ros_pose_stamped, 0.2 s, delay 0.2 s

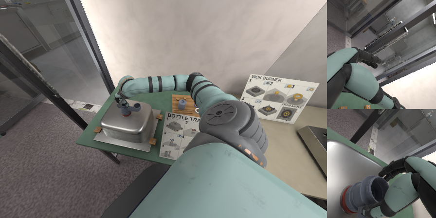R 518 -208 224, 0 -3 -100, 99 15 0, 59, tips 13 3 104, 18 75 105, 3 75 105. L 480 149 432, 43 -90 10, -88 -39 27, 81, tips 13 10 103, 18 -89 104, 3 -89 105. Base. Head -46 49. Camera 72 -57 708, 42 -47 -78, -72 -70 4
right_pose: {position: {x: 0.5181, y: -0.2075, z: 0.2241}, orientation: {x: 0.653, y: 0.757, z: -0.013, w: 0.012}}
right_gripper: {position: 0.0589}
right_thumb: {thumb_x: 0.0125, thumb_y: 0.0034, thumb_z: 0.1039}
right_index: {index_x: 0.0182, index_y: 0.0748, index_z: 0.1050}
right_middle: {middle_x: 0.0034, middle_y: 0.0751, middle_z: 0.1048}
left_pose: {position: {x: 0.4796, y: 0.1488, z: 0.4322}, orientation: {x: 0.612, y: -0.278, z: 0.566, w: 0.478}}
left_gripper: {position: 0.0806}
left_thumb: {thumb_x: 0.0127, thumb_y: 0.0103, thumb_z: 0.1033}
left_index: {index_x: 0.0178, index_y: -0.0890, index_z: 0.1043}
left_middle: {middle_x: 0.0034, middle_y: -0.0895, middle_z: 0.1053}
base: {forward: 0.0000, left: 0.0000, turn_left: 0.000}
head: {pan: -0.802, tilt: 0.853}

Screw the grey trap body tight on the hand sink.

right_pose: {position: {x: 0.5181, y: -0.2093, z: 0.2258}, orientation: {x: 0.259, y: 0.966, z: -0.002, w: -0.001}}
right_index: {index_x: 0.0185, index_y: 0.0754, index_z: 0.1050}
right_middle: {middle_x: 0.0034, middle_y: 0.0749, middle_z: 0.1048}
left_pose: {position: {x: 0.4801, y: 0.1489, z: 0.4323}, orientation: {x: 0.612, y: -0.278, z: 0.566, w: 0.477}}
head: {pan: -0.801, tilt: 0.852}
